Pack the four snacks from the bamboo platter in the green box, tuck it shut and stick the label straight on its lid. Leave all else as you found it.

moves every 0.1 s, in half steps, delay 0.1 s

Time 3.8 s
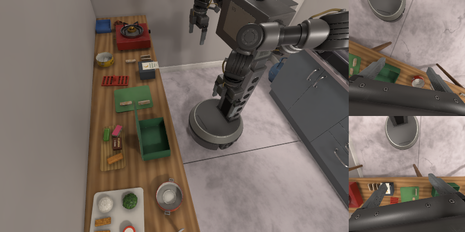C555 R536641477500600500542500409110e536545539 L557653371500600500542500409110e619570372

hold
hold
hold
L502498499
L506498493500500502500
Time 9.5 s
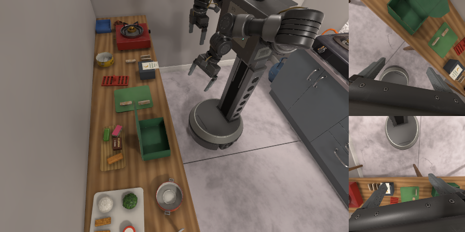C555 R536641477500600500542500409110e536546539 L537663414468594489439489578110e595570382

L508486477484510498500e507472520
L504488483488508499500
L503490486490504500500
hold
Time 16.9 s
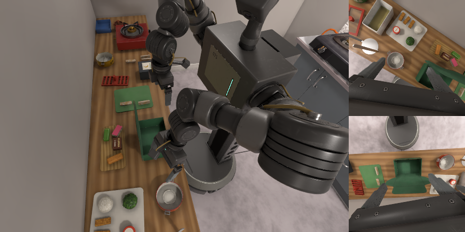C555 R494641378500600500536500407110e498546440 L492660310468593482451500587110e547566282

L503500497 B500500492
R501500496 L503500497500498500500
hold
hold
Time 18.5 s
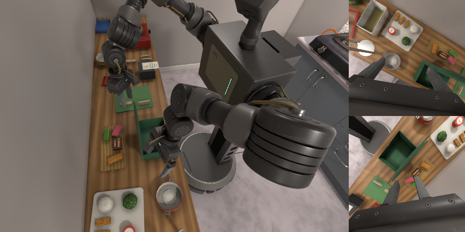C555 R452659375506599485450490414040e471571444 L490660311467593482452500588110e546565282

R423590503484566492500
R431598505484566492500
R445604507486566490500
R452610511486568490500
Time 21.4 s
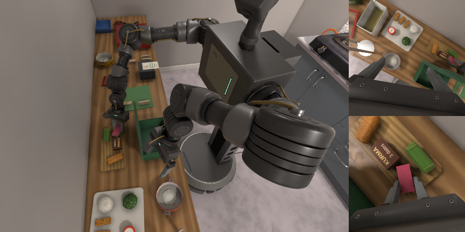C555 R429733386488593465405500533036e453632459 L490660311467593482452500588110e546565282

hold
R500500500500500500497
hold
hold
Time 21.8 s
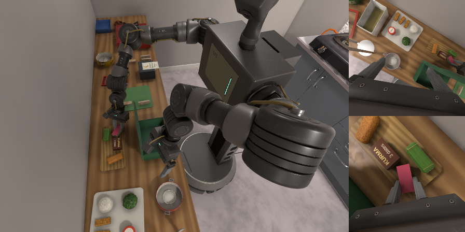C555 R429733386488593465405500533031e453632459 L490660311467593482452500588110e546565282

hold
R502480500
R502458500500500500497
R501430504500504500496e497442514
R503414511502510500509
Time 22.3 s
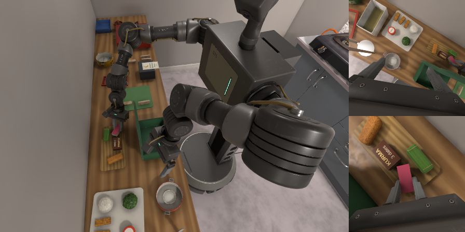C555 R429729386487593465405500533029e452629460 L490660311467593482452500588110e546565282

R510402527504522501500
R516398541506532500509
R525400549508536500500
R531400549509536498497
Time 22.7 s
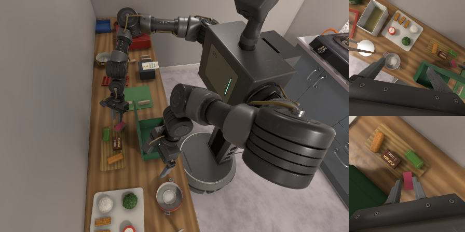C555 R431711390483593468411499545030e453615465 L490660311467593482452500588110e546566282

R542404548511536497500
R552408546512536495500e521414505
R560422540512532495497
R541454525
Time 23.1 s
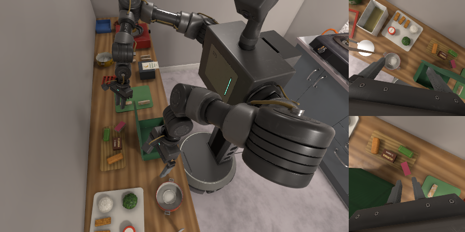C555 R438692400478595479424496565027e456599470 L490660311467593482452500588110e546566282

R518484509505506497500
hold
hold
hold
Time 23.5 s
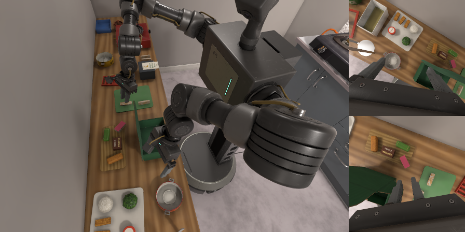C555 R443686403478596484430495571024e457593469 L490660311467593482452500588110e546566282

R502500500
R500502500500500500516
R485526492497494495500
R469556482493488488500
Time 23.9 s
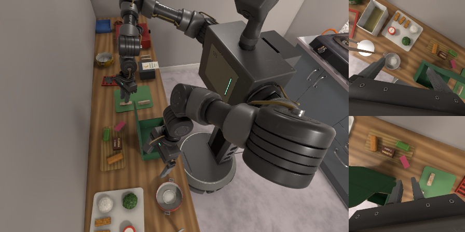C555 R443687403478596484429496571024e457595469 L490660311467593482452500588110e546566282

R461580476494482484500
R461590474496478484500
R470594472500478492500
R477592469502478500500
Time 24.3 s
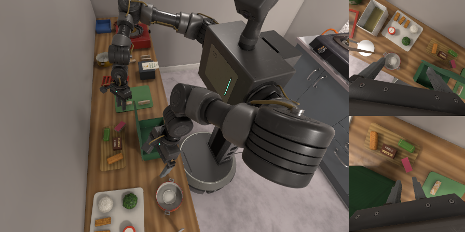C555 R436702398491597479421505561040e453609466 L489660311467593482452500588110e546566282

R481586470502482509500e494552449
R484574473501484511500e498544460
R489546485500490508500
R495520495
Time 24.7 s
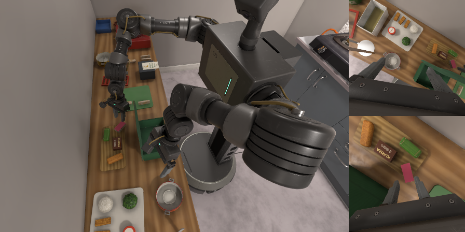C555 R432718393489597479414501551040e453618458 L490660311467593482452500588110e546566282

hold
hold
hold
hold
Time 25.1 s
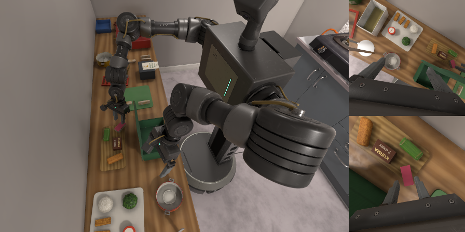C555 R432720392488597479414500550040e453619458 L490660311467593482452500588110e546566282

R502524500
R502546500
R504556501
R500550500
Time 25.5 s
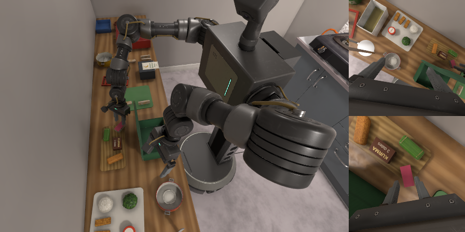C555 R432725392488597479414500550040e452624456 L490660311467593482452500588110e546566282

R500540500
R502530500
R502518500
hold
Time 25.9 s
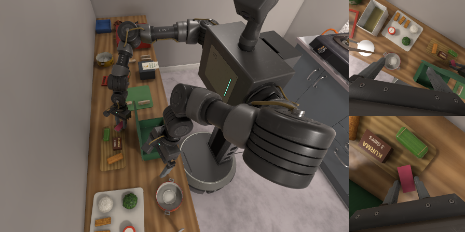C555 R433733392488597479414500550040e453629455 L490660311467593482452500588110e546566282

R500500500
R500498500500500500497
hold
hold
R500500500500500500497
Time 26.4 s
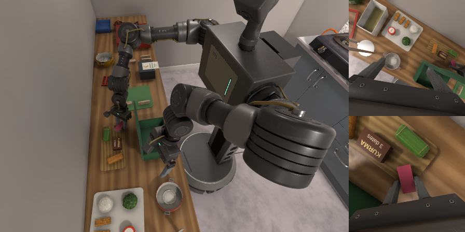C555 R432733392488597479414500550037e453629455 L490660311467593482452500588110e546566282

hold
R500500500500500500497
hold
hold
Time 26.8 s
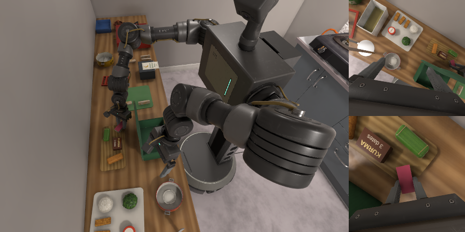C555 R432733392488597479414500550032e453629455 L490660311467593482452500588110e546566282

R500500500500500500497
hold
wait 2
R502478500
R501454502500502500497
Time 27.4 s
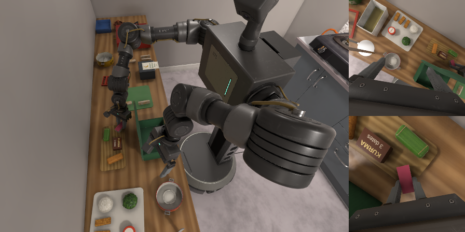C555 R433732392488597479414500550029e453628456 L490660311467593482452500588110e546566282

R500426508502506499496
R503410521507512496508
R509404548516524492500e504418516
R519414573522534487508e506424516
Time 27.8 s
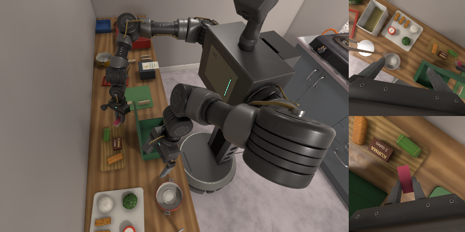C555 R433718395489598483417500555027e452620458 L490660311467593482452500588110e546566282

R535430589522536487500e508432535
R554446596520532486500e508448549
R577464589517524490500
R593480575512520493500
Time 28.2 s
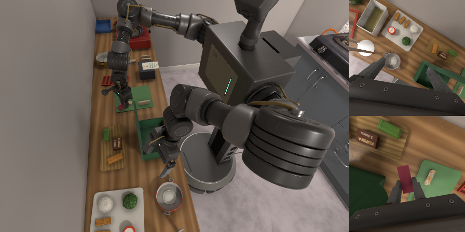C555 R441705412494600498431498573027e454606465 L490660311468593482452500588110e546566282

R609494550507518498500
R616504523501516502500
R614514487496516507500
R604518456493518511500e495510420
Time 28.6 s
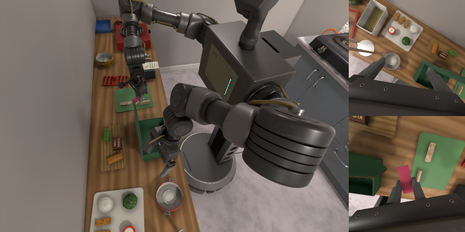C555 R462704420494600502440495580027e455604471 L490660312467593482452500588110e546566282

R581518423490524516500e502510379
R558516401486528521500e512512354
R528518387483532525500e523516351
R504518384481536526500e534518356
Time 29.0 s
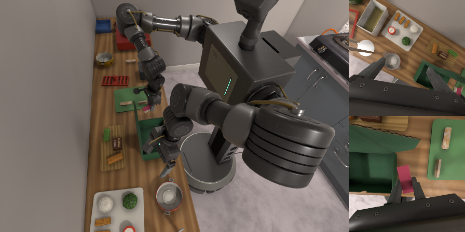C555 R476708402480598495457495590027e456607443 L490660311467593482452500588110e546566282

R487524396483536527500
R480526417486532523500
R484520451490520514500
hold
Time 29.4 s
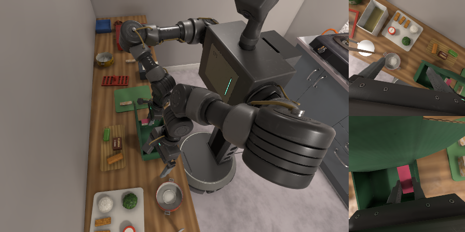C555 R474713385464593492478499597027e463612423 L490660311467593482452500588110e546565282

R498500500498502501500
hold
hold
hold
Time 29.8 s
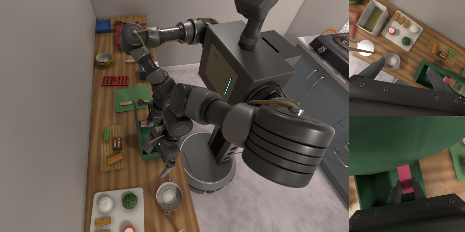C555 R474713385464593492478500598027e463612422 L490660312467593482452500588110e546565282

R500528502
R499554504
R499574504
R500572502
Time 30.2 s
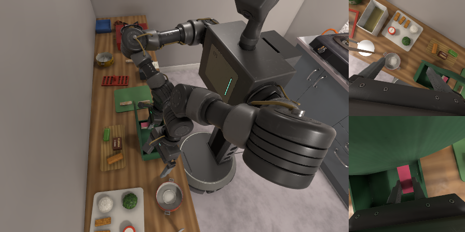C555 R474721385464593492478500598027e462620422 L490660311467593482452500588110e546565282

R500562500
R502548500
R500536500
R501526502e505518495
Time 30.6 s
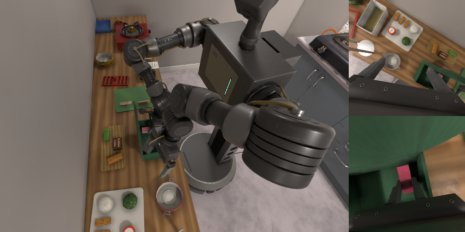C555 R474732385464593492478500598027e462630422 L490660311467593482452500588110e546565282

R500514500
R500504500500500500510
R500500500500500500509
hold
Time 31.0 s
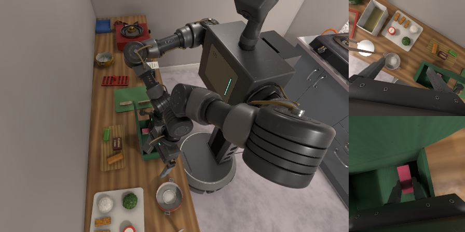C555 R474734385464593492478500598028e463631421 L490660311467593482452500588110e546566282

hold
hold
hold
R500476500
R500450500
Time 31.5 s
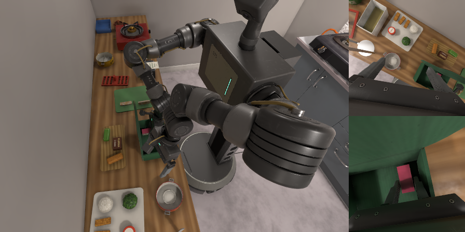C555 R474734385464593492478500598036e463631421 L490660311467593482452500588110e546566282

R500420500
R504404499502500500517
R511392497506494500500e515388491
R518388492511486499500e532372479
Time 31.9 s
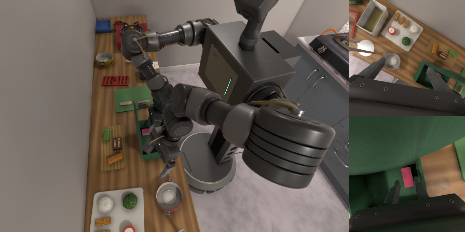C555 R474718385463593492478500598037e462619422 L490660311467593482452500588110e546566282

R521386489511484499500e536374488
R520384486511484499500e532388504
R510384484509484496500e530394520
R500382484509486496500e538384528
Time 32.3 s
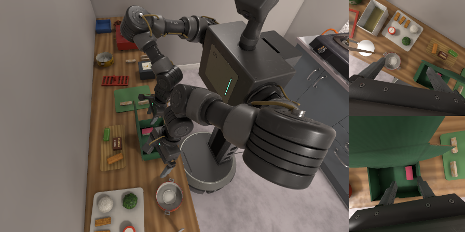C555 R478695383465593495468493594053e468595420 L490660311467593482452500588110e546566282

R486384480507488496500e538392538
R475386477505488495500e529412549
R457394473502484492500e515438555
R441408471500480492500
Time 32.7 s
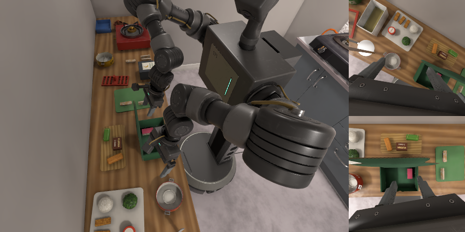C555 R475672379468595496459490591053e475575427 L490660311467593482452500588110e546566282

R421436468498474491500
R412468466496468491500
R403508466494460492500
R407544468493454494500
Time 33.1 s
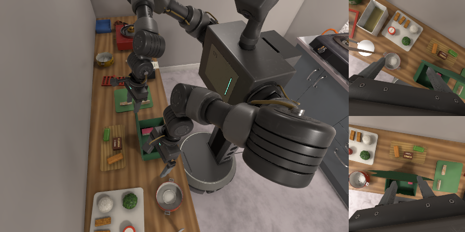C555 R459661372476596489442495581053e474571436 L490660311467593482452500588110e546566282

R416576473492450498500
R431592479490448498500
R444604484490446500500
R453610488491446502500
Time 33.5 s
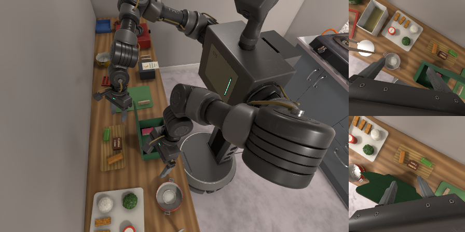C555 R442678366486596476415501553053e463587440 L490660311467593482452500588110e546565282

R461616490491444502500
R469618492491444502500
R474622496491442502500
R478620497491440504500e482598498
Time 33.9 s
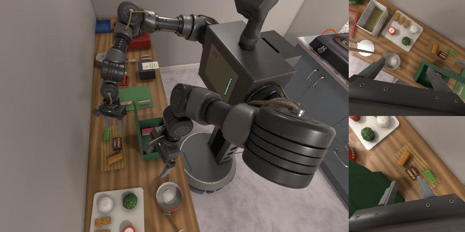C555 R435700365496594467402502518053e457605440 L490660311467593482452500588110e546565282

R482612500493440504500e487602493
R485594502493448504500e494590492
R491558502495466503500e498556493
Re498526500
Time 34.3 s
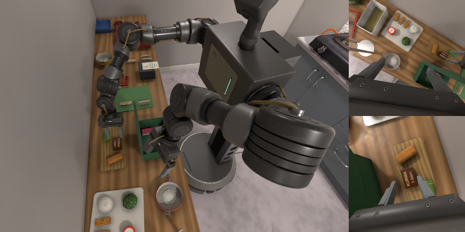C555 R432718365506593463401501485053e456619439 L490660311467593482452500588110e546566282

hold
hold
hold
R498526500500498500500
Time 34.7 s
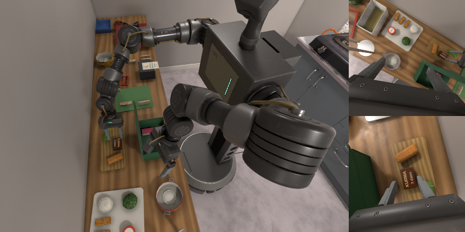C555 R432719365507593463402500482053e456623439 L490660311467593482452500588110e546566282

R498548501500496500500
R500558500
R500550500e504546493
R500540500e503542495
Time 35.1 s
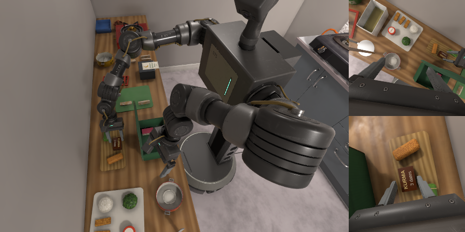C555 R432728365507593463402500480053e456630437 L490660311467593482452500588110e546566282

R500530502
R500518500
hold
hold
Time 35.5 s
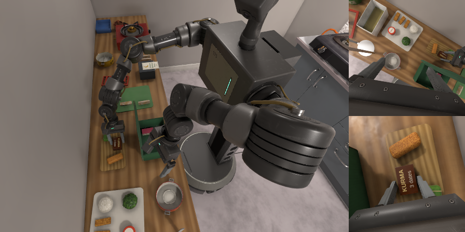C555 R432733365507593463402500480053e457634436 L490660311467593482452500588110e546566282

R500498500500500500497
R500498500500500500496
hold
R500500500500500500497
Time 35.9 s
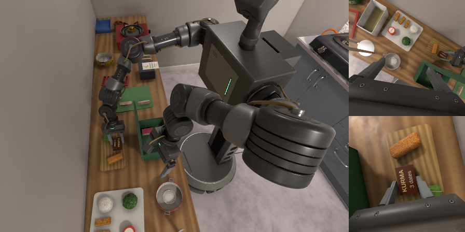C555 R432733365507593463402500480049e457635436 L490660311467593482452500588110e546566282

hold
R500500500500500500497
hold
hold
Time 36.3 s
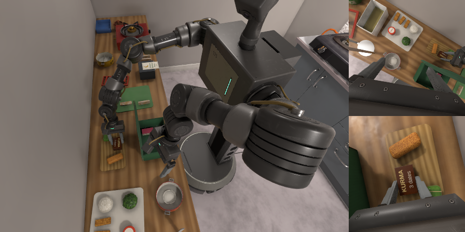C555 R431733365507593463402500480045e457635436 L490660311467593482452500588110e546566282

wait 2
R502480500
R501456502
R499426506500506500500
R500410516502512499500
R503404538507526498500
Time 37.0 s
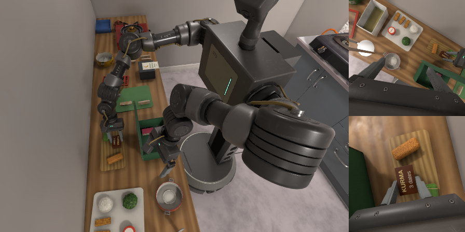C555 R431723366506593463402500483045e455625440 L490660311467593482452500588110e546566282

R506406559510538494500
R513410573510542494500
R519412581510542494500
R527416583510538492500
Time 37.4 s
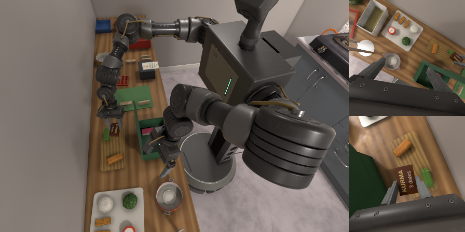C555 R433707375501594467400503504045e454614451 L490660311467593482452500588110e546566282

R533418582510536492500
R542422581510532492500
R553426577511530490500e517440564
R566430574511528490500e520442559
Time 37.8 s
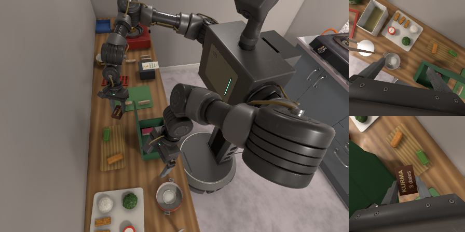C555 R440689393498596474405506531045e456599470 L490660311467593482452500588110e546566282

R578438569511528490500e522448553
R590452553509528490500e520456542
R600468535506528491500
R605492510506528493500
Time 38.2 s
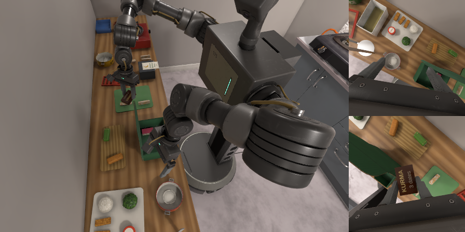C555 R456677405499598480413509549045e460590478 L490660311467593482452500588110e546566282

R601516482505528497500
R588540454502530500500
R572558434499534504500
R552568422498536508500e496526359
